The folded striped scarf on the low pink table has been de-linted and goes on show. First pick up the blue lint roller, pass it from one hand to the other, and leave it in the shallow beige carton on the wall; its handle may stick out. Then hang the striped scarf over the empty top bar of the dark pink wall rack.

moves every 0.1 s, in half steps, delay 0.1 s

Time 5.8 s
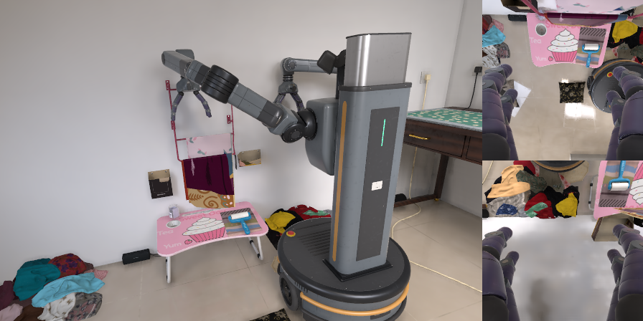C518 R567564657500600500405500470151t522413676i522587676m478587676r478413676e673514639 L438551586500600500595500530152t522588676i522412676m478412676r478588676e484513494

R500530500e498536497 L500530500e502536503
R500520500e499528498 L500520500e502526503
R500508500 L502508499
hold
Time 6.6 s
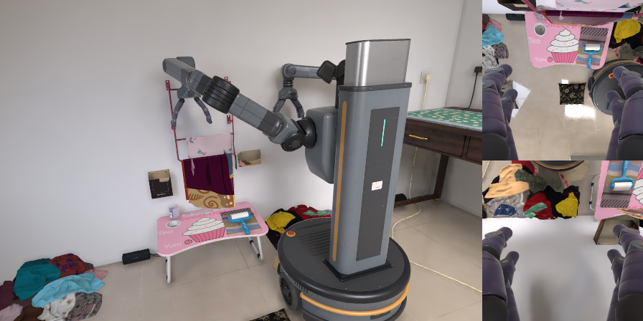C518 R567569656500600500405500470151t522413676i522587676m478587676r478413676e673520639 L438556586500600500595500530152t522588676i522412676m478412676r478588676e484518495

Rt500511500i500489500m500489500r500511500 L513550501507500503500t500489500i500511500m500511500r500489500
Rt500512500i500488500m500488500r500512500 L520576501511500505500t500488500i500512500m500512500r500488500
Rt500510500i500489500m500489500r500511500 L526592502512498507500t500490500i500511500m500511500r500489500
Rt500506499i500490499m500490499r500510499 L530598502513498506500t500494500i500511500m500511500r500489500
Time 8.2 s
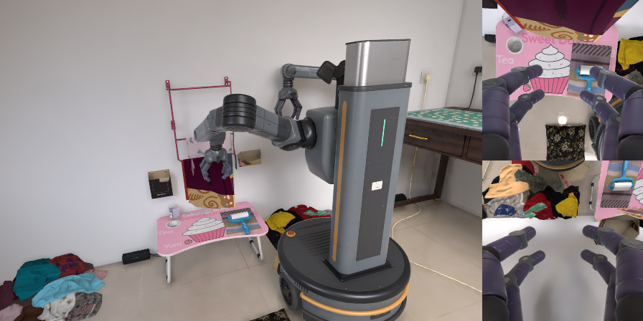C518 R567569656500600500405500470069t522451676i522540676m478540676r478460676e673520639 L463630583486593535594502533070t522549676i522460676m478460676r478539676e501531465

Rt500506499i500488498m500488498r500512498 L554582469513502501500t500495499i500511498m500511498r500489498
Rt500504500i500499500m500499500r500501500 L555580463512502499500t500497500i500501500m500501500r500499500
Rt500507499i500493498m500493498r500507498 L558578461511500498500t500498500e509498496
Rt500503501i500505501m500505501r500495501 L558578461511500498500t500498500e500500500
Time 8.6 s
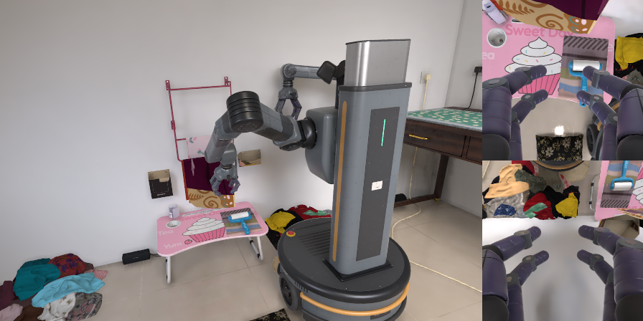C518 R567569656500600500405500470054t522459676i522533675m478533675r478467675e673520639 L474648577486589544595499532054t522540676i522467675m478467675r478533675e505530463

Rt500501500 L558576461512500499500e494508502
Ri500505501m500505501r500495501 L560576460512502499500e496528491
L560576460511502498500
L558576461509500499500
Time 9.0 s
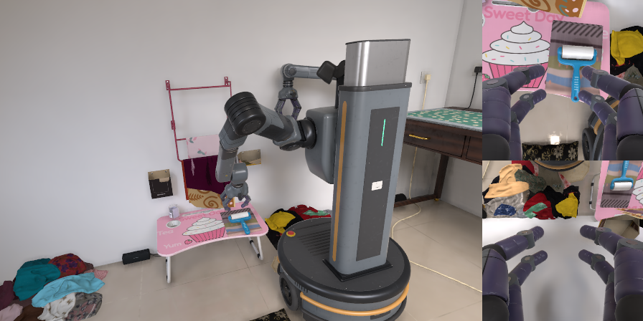C518 R567570657500600500405500470055t522462676i522537676m478537676r478463676e673520639 L487665568487585552595496532056t522538676i522463676m478463676r478537676e505532462

L557574462509500499500
L546556472506502498500
L533538481503502498500
L517520489
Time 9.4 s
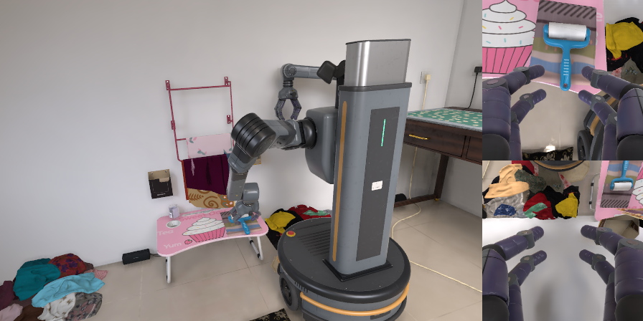C518 R567569656500600500405500470056t522462676i522538676m478538676r478462676e673520639 L499680561487580558595493531056t522538676i522463676m478463676r478537676e511547453

hold
hold
hold
R500500500 L497512509t500495500i500505500m500505500r500495500
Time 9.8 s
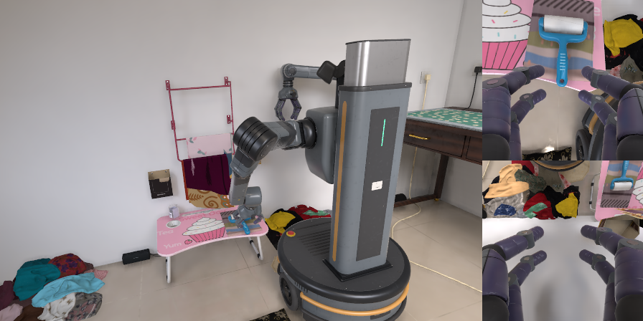C518 R567569656500600500405500470056t522462676i522538676m478538676r478462676e673520639 L501683560488580559595492530056t522538676i522463676m478463676r478537676e512549452

L494526521
L492540532t500495500i500505500m500505500r500495500
L491546537i500504499m500504499r500496499
L493544536t500492498i500512497m500512497r500488497
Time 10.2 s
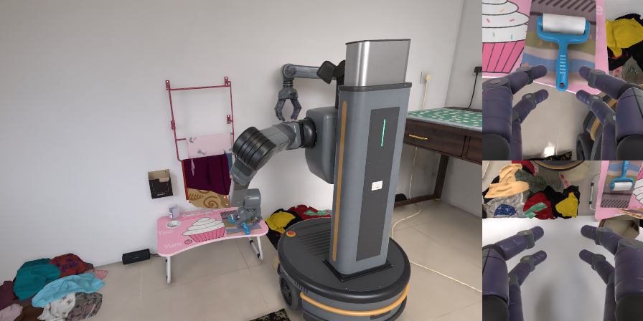C518 R567569656500600500405500470056t522462676i522538676m478538676r478462676e673520639 L500688563488580559595492530047t522533676i522467676m478467676r478533676e511559451

L496538529t500497499i500504499m500504499r500496499
L496530522t500493499i500510498m500510498r500490498
L497522517t500503502i500495502m500495502r500505502
L498516511
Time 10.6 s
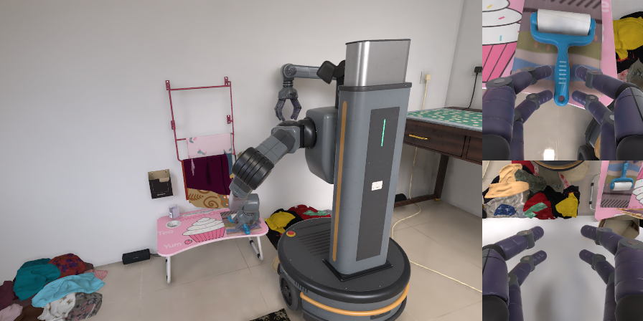C518 R567569656500600500405500470056t522462676i522538676m478538676r478462676e673520639 L498697570488580559595492530034t522528675i522475674m478475674r478525674e509573452

L497510507t500504501
hold
Lm500498500
L500500500m500497500
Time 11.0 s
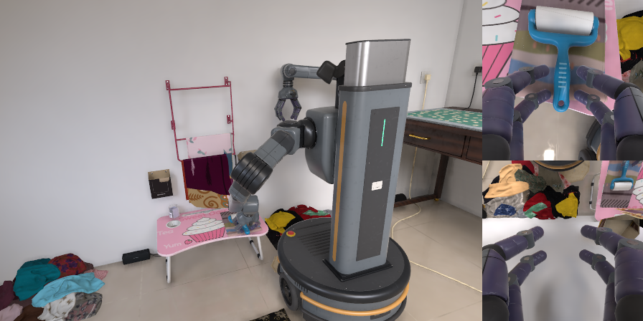C518 R567569656500600500405500470056t522462676i522538676m478538676r478462676e673520639 L498699572488580559595492530042t522530676i522470676m478471676r478530676e508577453

hold
R497502499 Lt500496500i500505500m500503500r500495500
R489514495507496503500 Lt500488500i500513500m500511501r500487500
R481528489514492507500 Lt500488500
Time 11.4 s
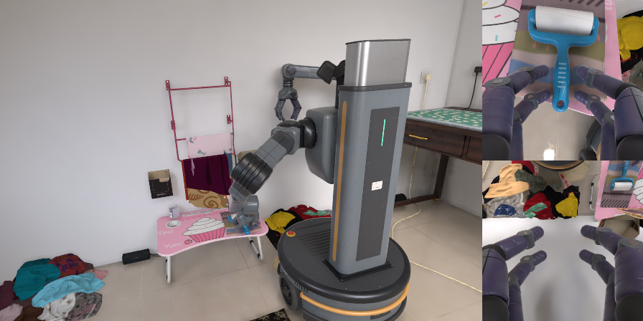C518 R567570656500600501405500470056t522462676i522538676m478538676r478462676e673520639 L498699572488580559595492530038t522528676i522472676m478472676r478528676e508577453

R470544484524490511500 Lt500493500i500506500m500511500r500494500
R462556479528488513500e504500499 Li500502499m500503499
R458562477529484514500e499498498 Lt500495498i500508497m500511496r500489496
R457560478530484513500 Lt500489496i500516494m500518493r500480493
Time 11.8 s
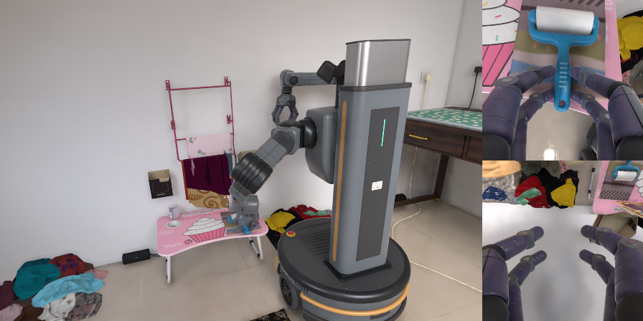C518 R561579654493599515407499463056t522462676i522538676m478538676r478462676e673521639 L498699572488580558595492530019t522519676i522481676m478477677r478523677e508577453

R458560477532484515500 Lt500484493i500523490m500526489r500472488
R457562476530484516500 L501498502i500518492m500527489r500472488
R457564476530484516500 L499484506499500498500t500493498i500510496m500526490r500474490
R457564478532484515500e471500503 L497470509496500498500t500495498i500507497m500523491r500477491e476470511
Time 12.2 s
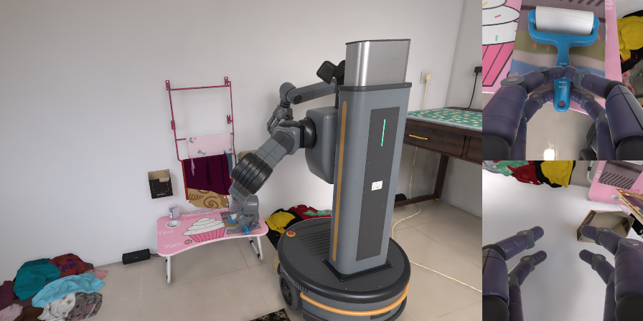C518 R551592650481592535412500452056t522462676i522538676m478538676r478462676e671521640 L498699572488580558595492530000t522509672i522495671m478478676r478520676e508577453

R458562477530484516500 L496454515493500497500t500496499i500506498m500522492r500478492e467458515
R460560476530484516500 L494440521493500497500t500507503i500490504m500506499r500496499e465448516
R462560475530484516500 L494434523493500497500m500508499r500495499e471452517
R460560472528482517500 L493436526493500497500m500509499r500493499e478460514
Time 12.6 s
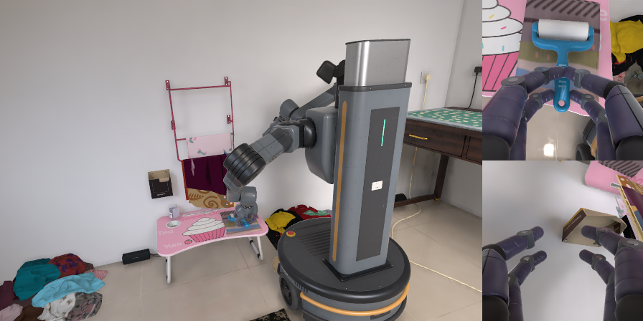C518 R541605646467579552418504443056t522462676i522538676m478538676r478462676e663522641 L497689575490583555595491531000t522510673i522493672m478478677r478521677e502568456

R462558468526482521500 L490438528493500500500i500495502m500510498r500492498e487474509
R466556467524482522500 L489436531492500498500i500498501m500511497r500490497e492486506
R468554463524480522500 L489436534493500497500m500512497r500488496
R469550461523480523500 L488438537493500497500m500513497r500487496
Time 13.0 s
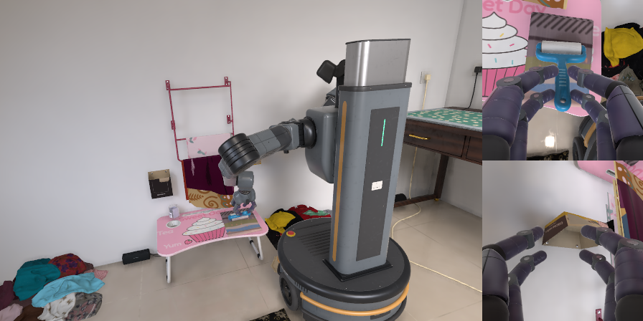C518 R531618639449560561426506433056t522462676i522538676m478538676r478462676e648530644 L495674582491587549595492531013t522516676i522484676m478479677r478522678e498561458

R471546457521480524500 L488438539493498497500m500513496r500486496
R476544456519478526500 L489436541491496497500m500514495r500485495e474518519
R478540452518478527500 L489434541491490497500m500515495r500484495e471526524
R480536451515478526500 L490434540489484495500m500515494r500483494
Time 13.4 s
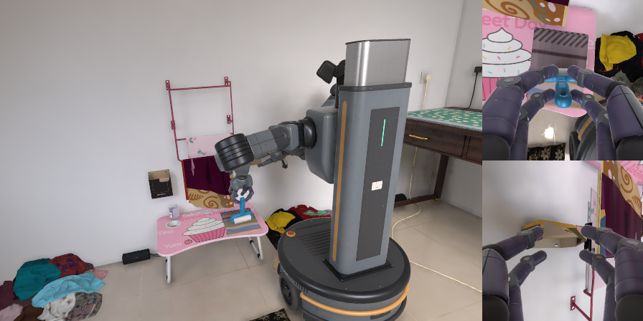C518 R525626631433542561435505424056t522462676i522538676m478538676r478462676e640539646 L493662589493589544594491533013t522516676i522484676m478479678r478522678e494562461

R483532449512476526500 L494440535489478495500m500516494r500482493
R483530449510476527500e458548494 L497446531489476495500m500517493r500481493
R485528448510476527500 L499452527489474495500m500518493r500480492
R483528446510476527500e469566497 L499456524489474495500m500519492r500479492
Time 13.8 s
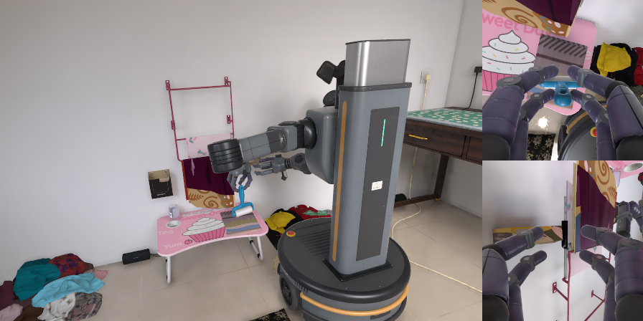C518 R521633619417522551448502415056t522462676i522538676m478538676r478462676e631550646 L492649596490593536588491547013t522516676i522484676m478479678r478522678e486566469

R485528448510478527500e489590505 L501458526489474495500m500520492r500478491
R486526449510478527500 L501458526489474495500m500521491r500477491
R489522462509482521500e506578501 L499456524491474494500m500522491r500476491
R492514474504488514500e515558504 L500456522491474494500m500523491r500476490
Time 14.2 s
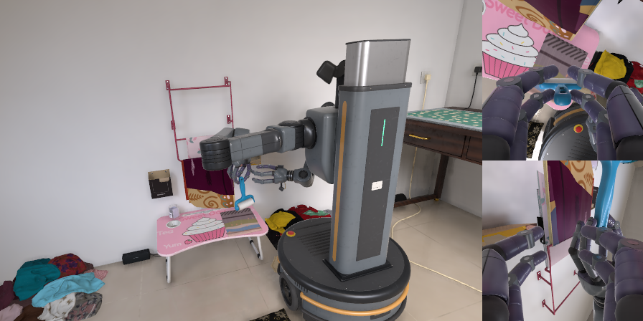C518 R517638607407501537463500407056t522462676i522538676m478537676r478462676e626566645 L491639601488596526576492564013t522516676i522484676m478479677r478521677e477567481

R498506489502494506500e507530500 L501456523489476495500m500524490r500475490
R498500497 L499456524488476493500r500474489
L499458524488474493500m500525489r500473489
L499456524489474495500m500526489r500472488
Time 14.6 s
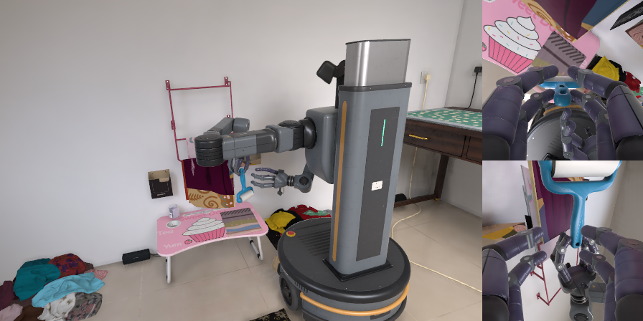C518 R515640603405494532468501405056t522462676i522538676m478537676r478462676e628574646 L491630606488598517562494578013t522516676i522484676m478479677r478521677e470567493

L501456523489476495500m500527489
L500458522489476495500m500528488r500471487
L499468517492480496500r500470487
L501480512494488499500m500529487r500469486
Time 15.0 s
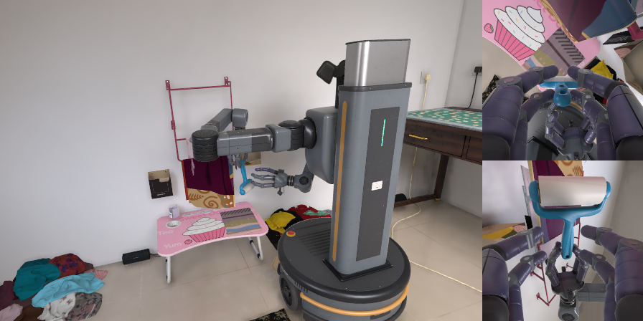C518 R515640603405494532468501405056t522462676i522538676m478537676r478462676e628574646 L491620610490599507546498589013t522516676i522484676m478479677r478521677e465565506

L501490504497494499500m500530487r500468486
Lm500531486
Lr500467485
Lm500532485r500466484
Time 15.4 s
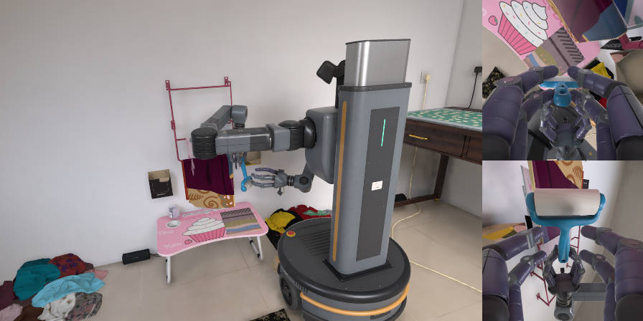C518 R515640604405494532468501405056t522462676i522538676m478537676r478462676e628574646 L492618612491600504540500592013t522516676i522484676m478479677r478521677e464565509

R500498500t500504500i500496500m500496500r500504500 Lm500533485r500465484
R492490503496500493500t500505500i500495500m500495500r500505500e520500508 Lm500534484
R483480504493500486500i500495500m500495500r500505500e535502513 Lr500464483
R474468505488500479500t500504500i500495500m500495500r500505500e545490518 L501498502m500535483r500463482
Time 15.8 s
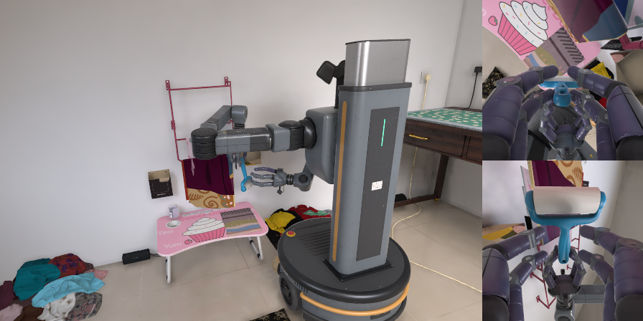C518 R514639604405498532468500405049t522466676i522534676m478534676r478466676e629574646 L491618612491600504540500592013t522516676i522484676m478479677r478521677e464565509

R468462507486500476500i500496499m500496499r500504499e539480515 Lm500536483
R462466508487498477500t500510497i500486496m500486496r500514496e520472508 Lm500537482r500462481
R459476510489498481500t500502499i500496499m500496499r500504499 Lr500461481
R463488510t500507498i500489497m500489497r500511497 Lm500538481r500461480
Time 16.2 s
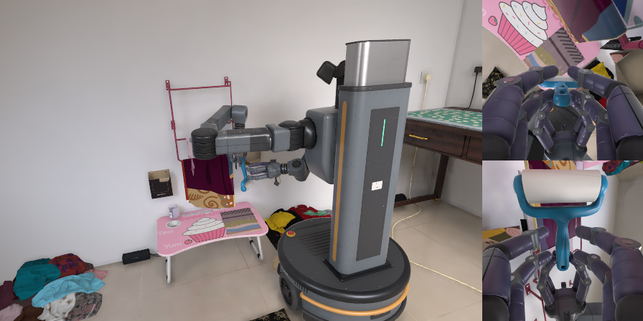C518 R507632605406517531468496405033t522473674i522525674m478525674r478475674e636571649 L492618612491599504540500592013t522516676i522484676m478479677r478521677e464565510

R471498510498500497500t500496502i500506502m500506502r500494502 Lm500539480r500460480
R478504507t500497502m500506502 Lr500459479
R484502506m500509503r500492503 Lm500540479
R494502502m500504501r500497501 Lm500541479r500458478
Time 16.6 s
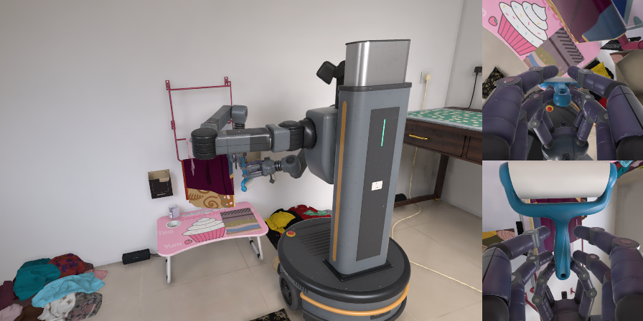C518 R501632607407520531468495405037t522471676i522528675m478528675r478472675e634569649 L492618612491599504540500592013t522516676i522484676m478479677r478520677e464565510

Lm500542478
hold
Lm500543477
Rt500501500m500499500r500501500 Lr500458477
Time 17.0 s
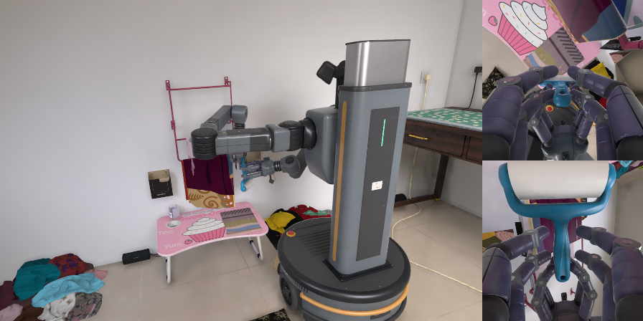C518 R500632608407520531468495405039t522471676i522529676m478530676r478470676e634569648 L492618612491599504540500592013t522516676i522484676m478479677r478520677e464565510

Rt500509500i500492500m500491500r500509500
Rt500512500i500489500m500488500r500512500 Lm500543476
Rt500512500i500489500m500488500r500512500 Lr500457477
Rt500505500i500496500m500495500r500500499
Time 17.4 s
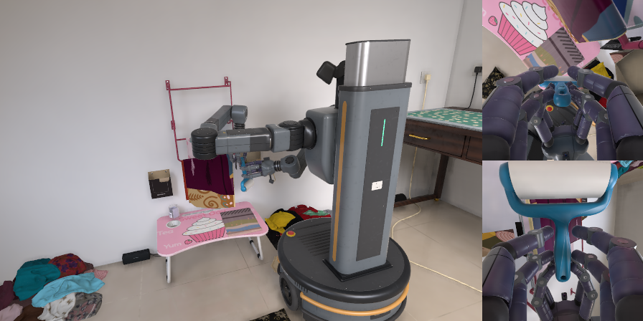C518 R500632608407520531468495405023t522480676i522522676m478523676r478477677e634569648 L491618612491599504540500592013t522516676i522484676m478479677r478520677e464565510

Rt500502499m500497499r500504499
Rt500510496i500487495m500484494r500517494
Rt500518492i500476490m500474489r500528489 Lr500457476
Rt500522489i500470485m500467484r500534484
Rt500522490
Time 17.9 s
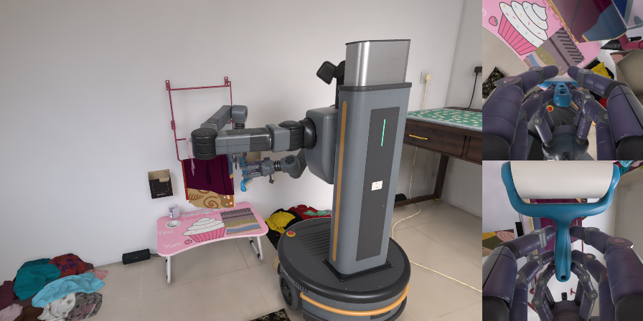C518 R500632608407520531468496405018t522482676i522519675m478521676r478478676e634569648 L491618612491599504540500592013t522516676i522484676m478479677r478521677e464565510

Rt500521490i500471486
Ri500470486m500466484r500534484
Rt500522490
Lt500502500i500498500m500542477r500458477
Lt500510500i500490500m500534480r500467480
Lt500514500i500486500m500527483r500473483
Lt500512500m500525484r500475484
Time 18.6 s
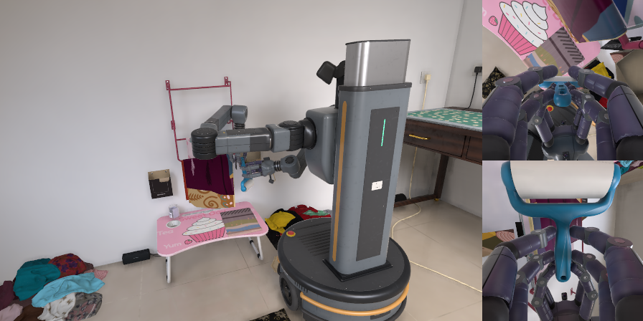C518 R500632608407520531468495406017t522483675i522519675m478521676r478479676e634569648 L491618612491599504540500592023t522522676i522479676m478479676r478521676e464565510

Lm500523486r500478486
Li500497500m500522488r500479488
Lm500520490r500481490
L502482499m500519491r500482491
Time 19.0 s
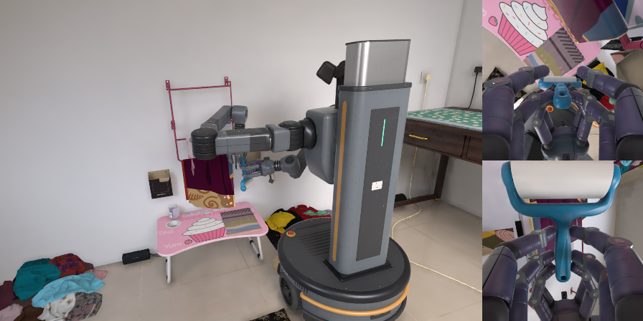C518 R500632608407520531468495406017t522483675i522519675m478521676r478479676e634569648 L491618612490599504540500592042t522531676i522470676m478479673r478521673e464565510

L503460498m500517493r500484493
L504456485501494497500m500516493r500486493
L506472462501486494500m500514495r500487495
R505500511499502498500 L502512446500480493500m500510496r500489495
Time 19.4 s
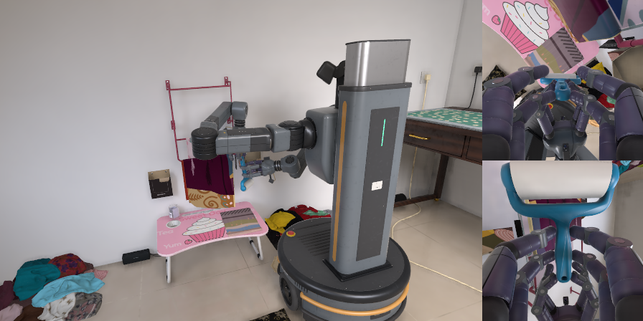C518 R500632607407520530468496405017t522483675i522519675m478522676r478480676e634569648 L492612610491599505537499593042t522531676i522470676m478483671r478521672e464565509

R513480530500506500500 L500560438500478493500m500501500r500491497
R520458556499512503500 L500596435497478492500m500493504r500490498
R527434573498516504500e550456515 L499612433496476493500m500485506r500487499e538514424
R534422590497520507500i500466484m500450479r500517491e563446516 L498618429493476497500m500483506r500474498e538512431
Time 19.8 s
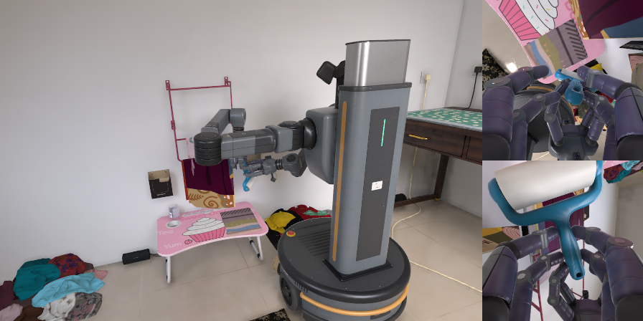C518 R504631610408523532466498406018t521486674i522523677m478538680r478495671e636567649 L493621600497600508521493598042t522531676i522470676m478493666r478548674e469566494

R529392598499524513500e570446516 L500636421488476501500m500472512r500455498e536504442
R495516489499498498500t501515493i500463484e489512498 L501480509497506502500t500503500i500496500m500484503r500431500e486498519
R491506501499500503500t501512494m500442479r500503499e492510498 L503484505500506500500t500504500m500492501r500417499e496500505
Rt501505498i500469486m500462486r500496503 Lm500497500r500432488
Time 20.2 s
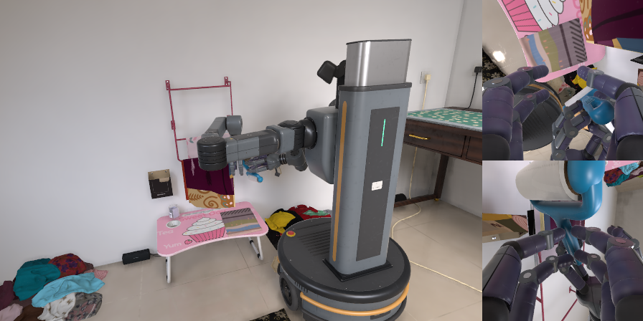C518 R508629608408526529470501405000t522498669i522512673m478522674r478509663e642560650 L492624600500599514509486599045t522532676i522468676m478467676r478556678e474568486

Rt501500500i500487494m500473491r500492505 Lr500441485
Rt500497502i500494497m500478494r500488506 Lr500451485
Rt500501501i500489496m500484496r500500502 Lr500494498
Rt500489505i500506503m500505503r500488506 Lr500526509
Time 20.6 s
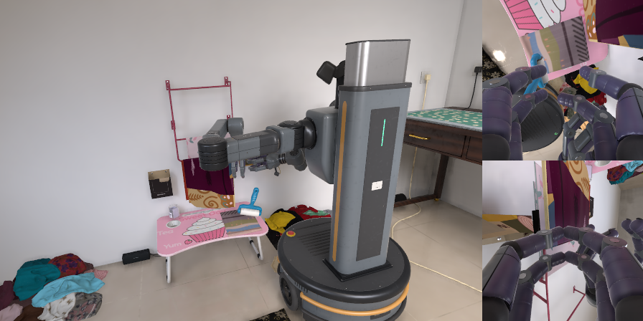C518 R508625614409524533466500406000t522494671i522510673m478510672r478495671e643560651 L493630596500599512507488599050t522534676i522466676m478466676r478499664e475568484

Rm500507504 Lr500533511
Lr500526507
hold
Lr500506501
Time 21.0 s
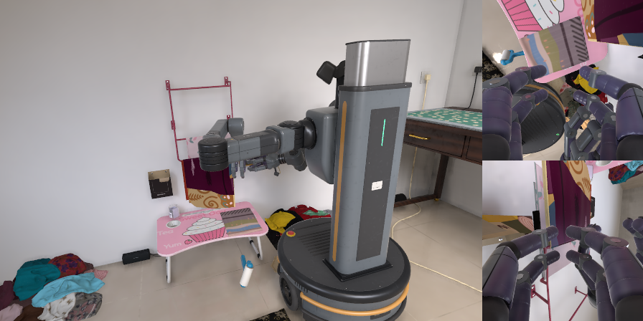C518 R508625614409524534465499406011t522485675i522515675m478515676r478485676e642560650 L493630596499599513509487599050t522534676i522466676m478466676r478530675e475568483

R500500500
hold
hold
hold
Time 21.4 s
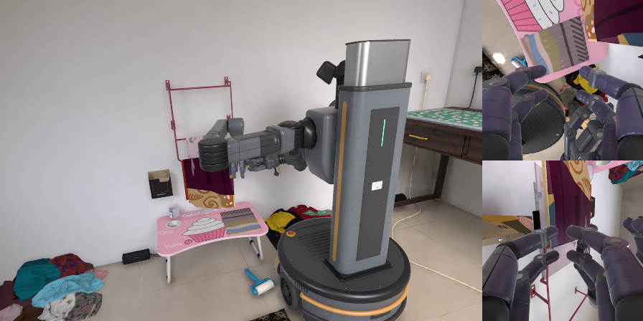C518 R508625614409524534464499407012t522484675i522515675m478515676r478485676e642560651 L493630596499599513509487599050t522534676i522466676m478466676r478534676e475568483

hold
hold
hold
L484504484t500503500i500497500m500497500r500504500
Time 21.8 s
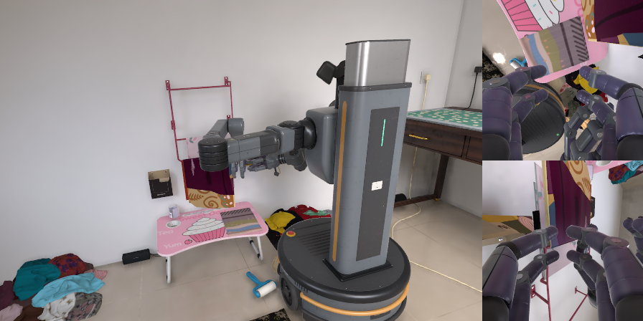C518 R508625614409524534464499407012t522484675i522515675m478515676r478485676e642560651 L493630596499599513509487599050t522534676i522466676m478466676r478534676e475568483

L467510464
L450514447i500497500m500497500
L440516434e557506434
L435518428e562506435
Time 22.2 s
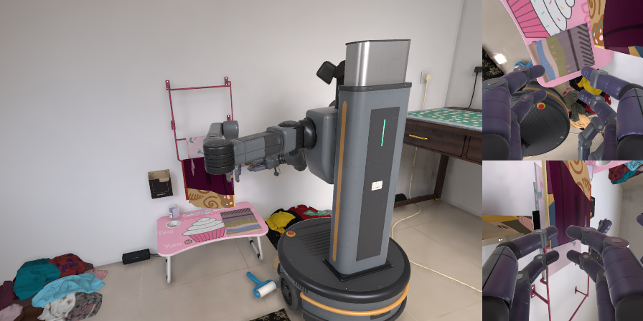C518 R508625614409524534465499406012t522484675i522515675m478516676r478484676e642560651 L484633587500599513509487599055t522537676i522463676m478463676r478537676e481568475

L437518431e559506441
L450514447
L468508466
L484504484
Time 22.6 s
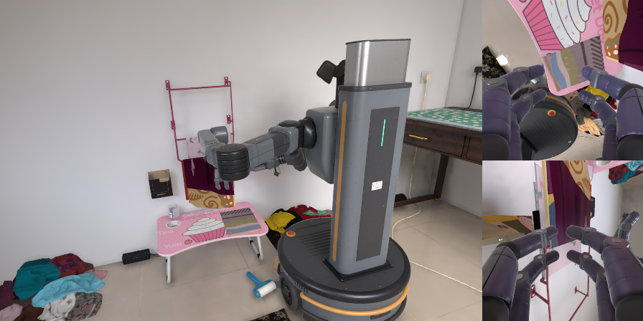C518 R508625614409524534464499407012t522484675i522515675m478516676r478484676e642560650 L472636574500599513509487599056t522537676i522463676m478463676r478537676e493569462

hold
L500500500
hold
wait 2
L501504502500498500500
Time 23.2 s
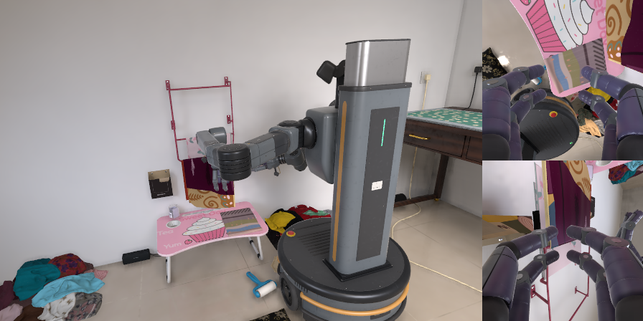C518 R508625614409524534464499407012t522484675i522515675m478516676r478484676e642560650 L471637573499599513509487599056t522537676i522463676m478463676r478537676e494569461

L502508503502496499500
L502514503502492499500
L504518502503488498500e502484499
L506522506504486495500e498480501
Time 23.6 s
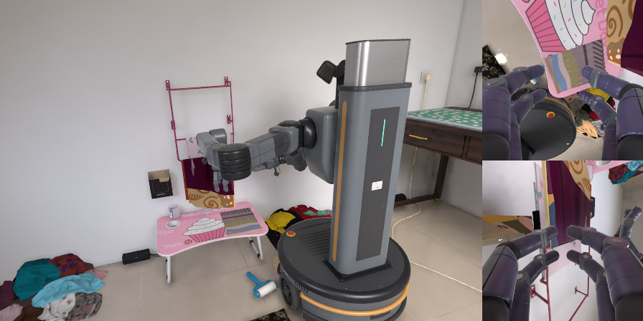C518 R508625614409524534464499407012t522484675i522515675m478516676r478484676e642560650 L471639574500599514505486599056t522537676i522463676m478463676r478537676e494569461

L506524506504484495500e498482504
L507530507504482495500e497478502
L509534506504480495500e497476502
L511536505506478494500e500478500
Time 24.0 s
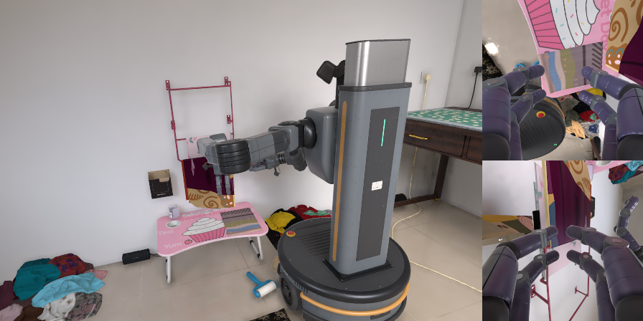C518 R508625614409524534464499407012t522484675i522515675m478516676r478484676e642560650 L473645575502599516491484598056t522537676i522463676m478463676r478537676e494564462

L511540502507474493500e501474504
L513542501507470493500e499468506
L514546500506470491500e496468508
L515546497508468490500e499468506
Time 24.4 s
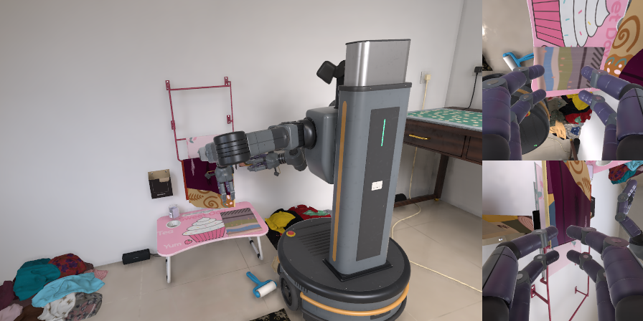C518 R508625614409524534464499407012t522484675i522515675m478516676r478484676e642560650 L476656576504598521468481593056t522537676i522463676m478463676r478537676e493557463

L513548494508464490500e499468506
L512548489508462490500e496464512
L514548486507462488500e494464516
L515548483507460488500e494466513
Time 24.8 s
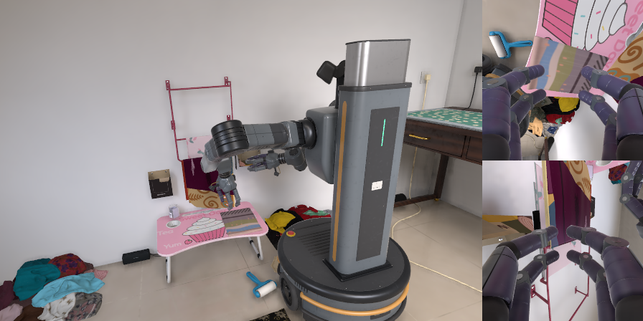C518 R508625614409524534464499407012t522484675i522515675m478516676r478484676e642560650 L478665575505596527445480581056t522537676i522463676m478463676r478537676e492551465

L514546478505458489500e494468516
L514544474504458488500e492466517
L514542471506456487500e492468520
L512542468507456488500e490468521
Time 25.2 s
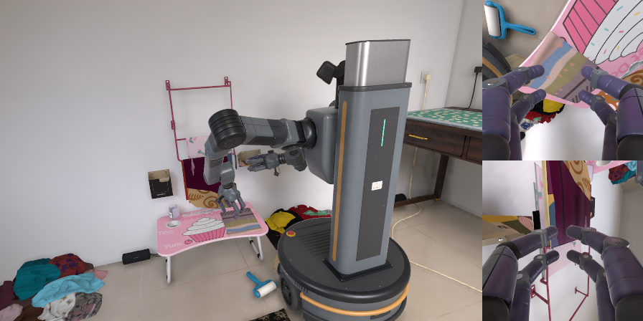C518 R508625614409524534464499407012t522484675i522515675m478516676r478484676e642560650 L481675570504595532420484558056t522537676i522463676m478463676r478537676e490544469

L512538463505456489500e491470523
L510534460505456489500e491470525
L510530457505458489500e491472525
L509528456506458491500e489476524
